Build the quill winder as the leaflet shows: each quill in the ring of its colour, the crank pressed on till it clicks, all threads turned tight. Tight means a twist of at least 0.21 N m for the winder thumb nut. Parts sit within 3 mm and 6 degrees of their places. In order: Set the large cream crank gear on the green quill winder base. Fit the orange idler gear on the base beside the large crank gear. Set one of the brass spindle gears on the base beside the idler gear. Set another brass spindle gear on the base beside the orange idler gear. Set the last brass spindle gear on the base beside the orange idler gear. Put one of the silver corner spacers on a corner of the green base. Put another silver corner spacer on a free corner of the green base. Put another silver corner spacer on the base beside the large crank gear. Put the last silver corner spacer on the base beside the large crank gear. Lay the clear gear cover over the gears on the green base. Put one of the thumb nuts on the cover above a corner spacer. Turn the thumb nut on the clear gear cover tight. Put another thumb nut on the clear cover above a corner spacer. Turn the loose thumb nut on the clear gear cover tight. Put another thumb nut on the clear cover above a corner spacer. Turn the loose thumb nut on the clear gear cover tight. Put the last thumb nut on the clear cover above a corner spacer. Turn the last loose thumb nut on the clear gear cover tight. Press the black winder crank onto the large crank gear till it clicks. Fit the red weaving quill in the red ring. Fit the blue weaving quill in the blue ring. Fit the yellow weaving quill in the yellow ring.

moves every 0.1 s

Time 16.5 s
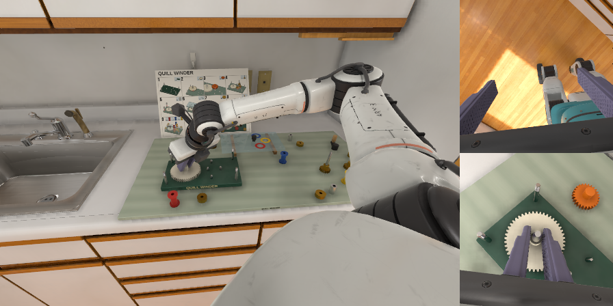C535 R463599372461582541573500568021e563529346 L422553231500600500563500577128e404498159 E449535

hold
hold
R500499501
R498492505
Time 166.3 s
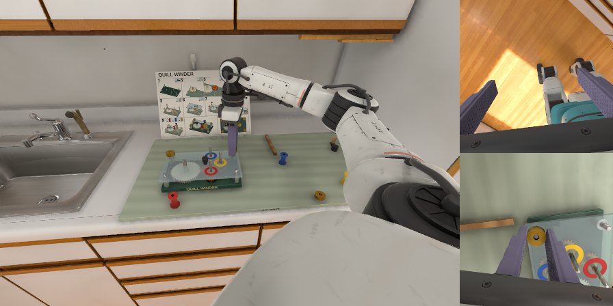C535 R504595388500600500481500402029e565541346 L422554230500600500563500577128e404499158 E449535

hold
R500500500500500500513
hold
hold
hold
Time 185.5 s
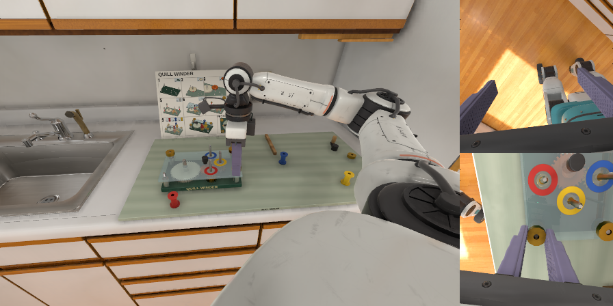C535 R506594361500600500512500599027e577541341 L422554231500600500563500577128e404498158 E449535

R499500501500553500500e501496499 Le500500501
R499500501501553500500
R499500501501552500500
R499500502500552500500
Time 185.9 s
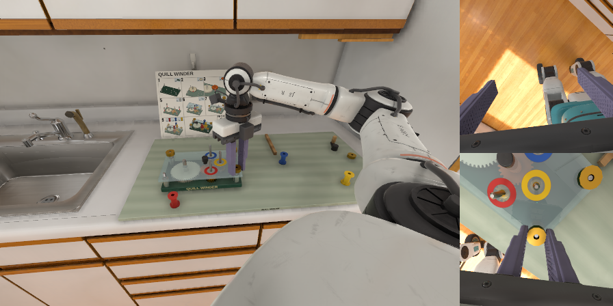C535 R506594361500600500580500560027e577540341 L422554231500600500563500577128e404498158 E449535

R500500502500553500500
R500500502501553500500
R500500502501553500500
R500500502500553500500
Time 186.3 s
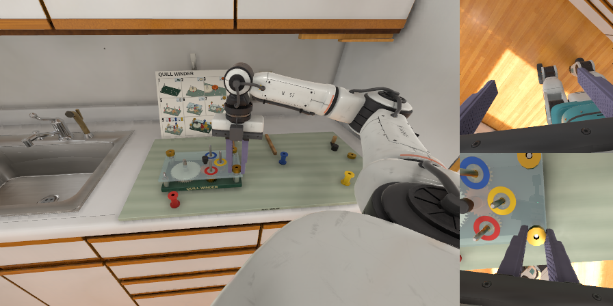C535 R506594361500600500597500475027e578541341 L422554231500600500563500577128e404498158 E449535

R500500502500553500500
R500500502500553499500
R500500502500553499500
R501500501500553500500
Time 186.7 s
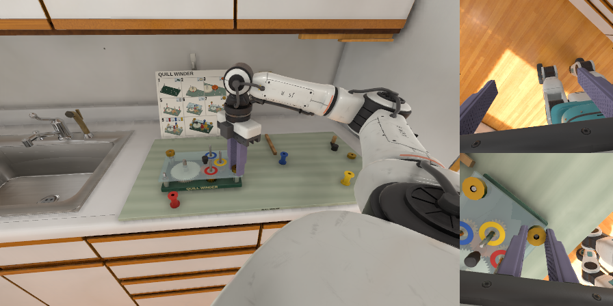C535 R506594361500600500549500413027e577541341 L422554231500600500563500577128e404498158 E449535

R501500501500541500500
R501500501500520499500
hold
hold
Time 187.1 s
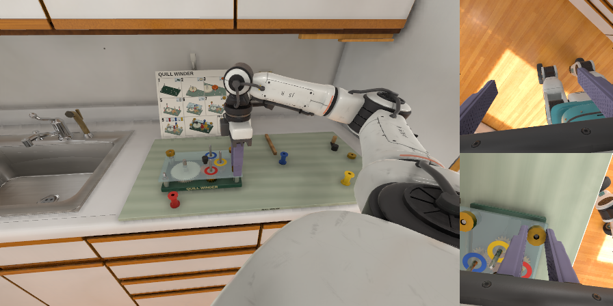C535 R506594361500600500514500401027e577541341 L422554231500600500563500577128e405498158 E449535

R501500501500500500515
hold
hold
hold
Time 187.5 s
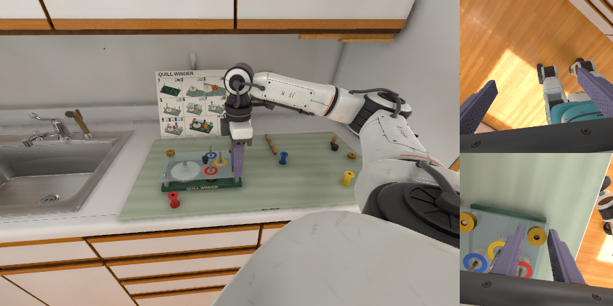C535 R506594361500600500513500401042e578541341 L422554230500600500563500577128e405498158 E449535

hold
hold
R500500500500496499500
R500500500500477500500
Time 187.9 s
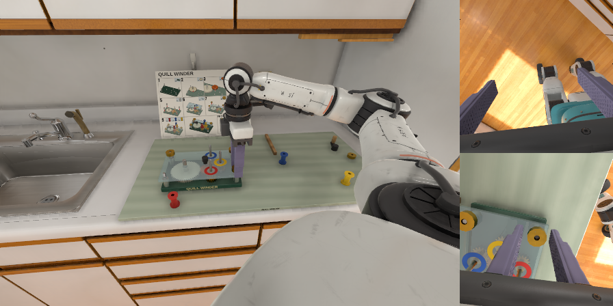C535 R506594361500600500521500402042e577541341 L422554230500600500563500577128e404498158 E449535

R500500500500457500500e501497500 Le500500501
R500500500500448500500
R499500500500446500500
R500501499500445500500
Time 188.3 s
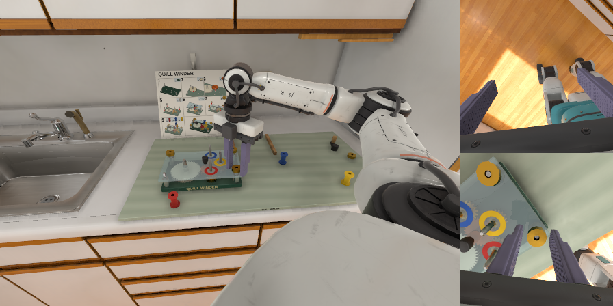C535 R506594361500600500584500445042e577540341 L422554230500600500563500577128e404498158 E449535

R500500500500446500500
R500499500500446500500
R500500500500446500500
R500500500500446500500
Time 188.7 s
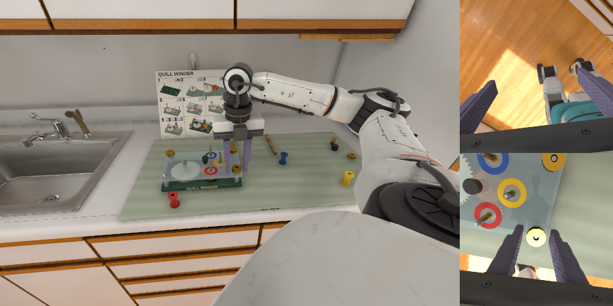C535 R506594361500600500599500514042e577541341 L422554230500600500563500577128e404498158 E449535

R500500500500446501500
R500500500500446501500
R500500500500446500500
R500500500500446500500e500497500 Le500500501
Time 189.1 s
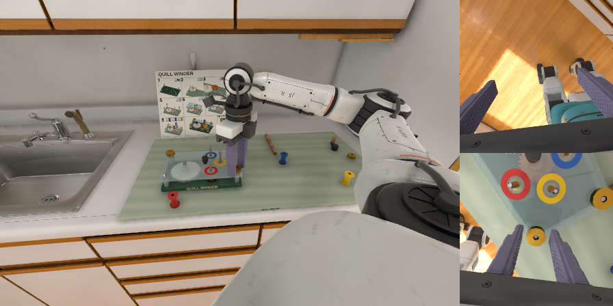C535 R506594361500600500548500588042e577541341 L422554230500600500563500577128e404498158 E449535

R500500500500446500500
R500499500500446500500
R500500500500445500500
R500500500500446500500
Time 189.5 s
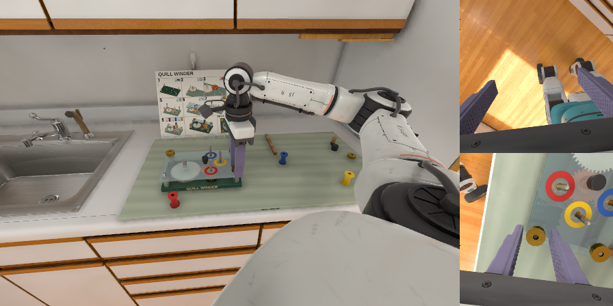C535 R506594361500600500468500595042e577541341 L422554230500600500563500577128e404498158 E449535

R500500500500446500500
R500500500500446500500
R500500500500446500500
R500500500500446500500
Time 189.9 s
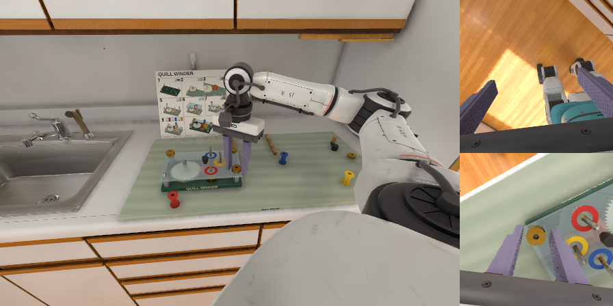C535 R506594361500600500409500541042e577541341 L422554230500600500563500577128e404498158 E449535

R500501500500446500500
R500500500500446500500
R500500500500446500500e500497500 Le500500501
R500500500500446500500
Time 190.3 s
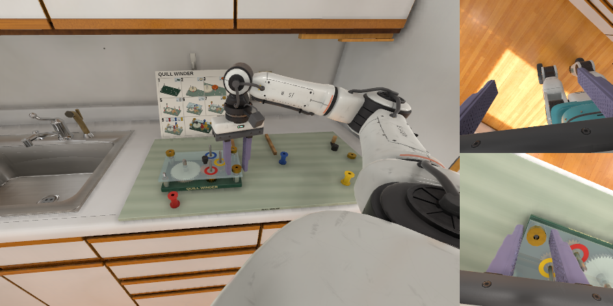C535 R506594361500600500408500461042e577541341 L422554230500600500563500577128e404498158 E449535

R500500501500449500500
R501500500500468500500
hold
hold
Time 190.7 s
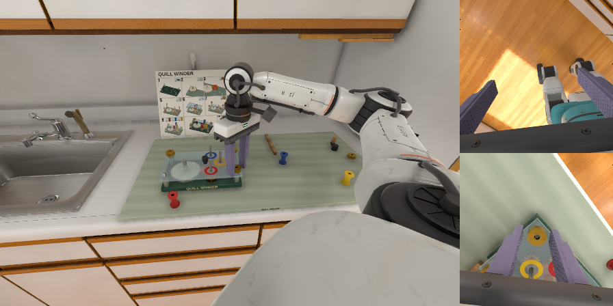C535 R506594361500600500429500430042e578541341 L422554230500600500563500577128e404498158 E449535

hold
R500500500500500500460
R500500500500500500460
R500500500500500500460
hold
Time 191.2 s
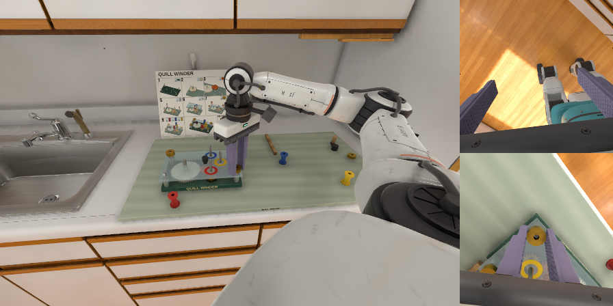C535 R506594361500600500429500429028e578541341 L422554230500600500563500577128e404498158 E449535

R500500501500500499490
R500500501500500499490
R500500501501504500490
R500500501501523500500
